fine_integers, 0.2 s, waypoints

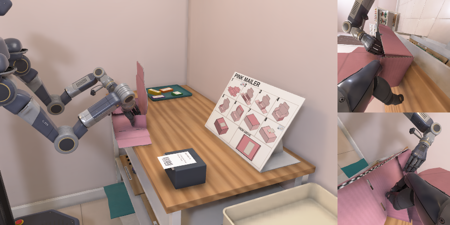R 575 -57 880, 45 6 -89, -13 99 0, 0, tips 29 40 120, 21 47 124, 5 38 120, -12 47 122, -27 49 109. L 588 155 886, 66 -9 -75, 9 99 -3, 79, tips 16 -5 124, 21 -100 125, 4 -98 125, -13 -91 121, -26 -83 111. Base. Camera 299 -1235 1419, 33 86 -38, 93 -36 0
57493,-5660,87995,-1770,26699,427,0,2903,4022,12047,2083,4719,12448,500,3816,12034,-1240,4708,12170,-2689,4898,10933,58809,15455,88601,990,24122,-846,7874,1554,-512,12422,2087,-9986,12529,440,-9785,12550,-1256,-9073,12146,-2615,-8285,11082,0,0,0

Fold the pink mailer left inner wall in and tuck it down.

57438,-5728,86450,-1764,26829,457,0,2174,7093,10315,1746,2390,11109,500,3517,11841,-1238,4694,12164,-2707,4908,10938,58989,14706,88104,967,24063,-725,7430,1454,-1005,12421,2097,-9907,12502,447,-9792,12544,-1256,-8578,12150,-2717,-8581,10910,-2,-5,1
